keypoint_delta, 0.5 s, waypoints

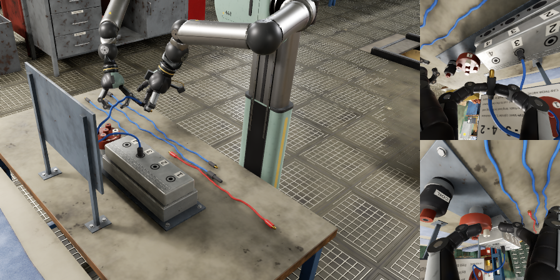R -336 845 1511, 17 86 -47, 96 -5 27, 27, tips 0 -23 129, 23 101 130, 0 21 131, -23 101 130. L -193 723 1314, -47 88 -9, 18 -1 -98, 8, tips 0 16 128, 23 -104 128, 0 -10 131, -23 -103 128. Base. Camera 1838, 3 54 84, 100 -5 0

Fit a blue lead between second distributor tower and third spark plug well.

R408523605496532577497526600t500500500i500502498m500500500r500502499 L393586569447454480446454463t500492495i500500501m500514492r500500500 B500500500
